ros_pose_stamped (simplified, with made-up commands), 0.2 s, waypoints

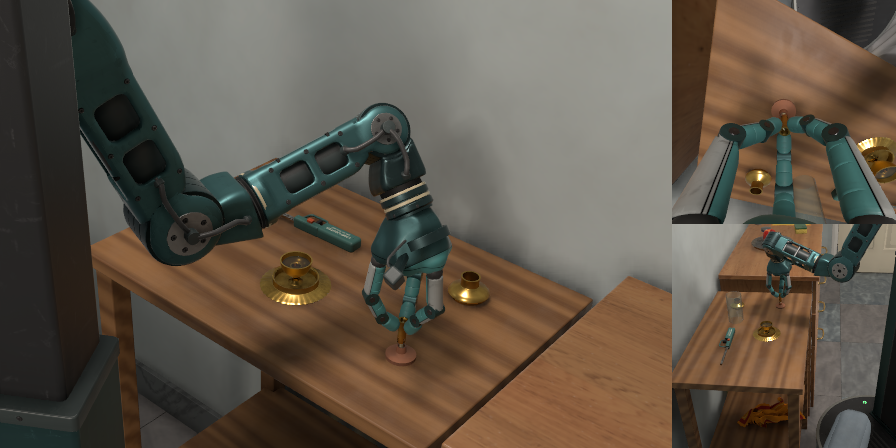R 279 -361 60, 0 0 -100, 63 78 0, 8, tips 0 -12 152, 11 7 152, -11 6 152. Base. Camera -752 -383 812, 85 10 -52, 14 -99 5
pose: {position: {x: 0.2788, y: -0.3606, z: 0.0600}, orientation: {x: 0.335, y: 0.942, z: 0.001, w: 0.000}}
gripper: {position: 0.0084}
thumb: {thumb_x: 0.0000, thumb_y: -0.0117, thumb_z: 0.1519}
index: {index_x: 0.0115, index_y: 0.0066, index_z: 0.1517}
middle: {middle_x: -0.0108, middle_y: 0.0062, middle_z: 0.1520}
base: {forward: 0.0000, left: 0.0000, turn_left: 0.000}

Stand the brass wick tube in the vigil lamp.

pose: {position: {x: 0.2788, y: -0.3607, z: 0.0779}, orientation: {x: 0.339, y: 0.941, z: 0.003, w: 0.003}}
gripper: {position: 0.0000}
thumb: {thumb_x: 0.0000, thumb_y: -0.0015, thumb_z: 0.1468}
index: {index_x: -0.0007, index_y: -0.0009, index_z: 0.1445}
middle: {middle_x: 0.0025, middle_y: -0.0013, middle_z: 0.1441}
base: {forward: 0.0002, left: 0.0000, turn_left: 0.000}
